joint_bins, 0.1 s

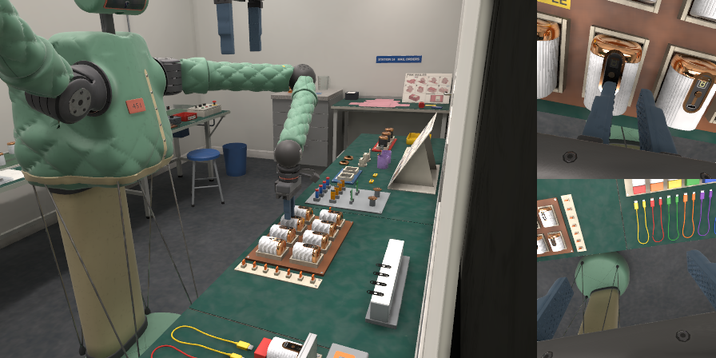R joints -19 131 31 105 129 -85 31, 675 -402 616, 0 0 -100, 0 -100 0, 110. L joints 87 39 -113 120 -106 69 -100, 601 95 74, 0 0 -100, -8 -100 0, 22. Torso joints 737. Camera 958 -1064 624, -33 89 -33, 94 34 -3

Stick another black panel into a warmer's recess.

128 128 128 128 128 128 128 255 127 128 128 128 127 127 128 51 128
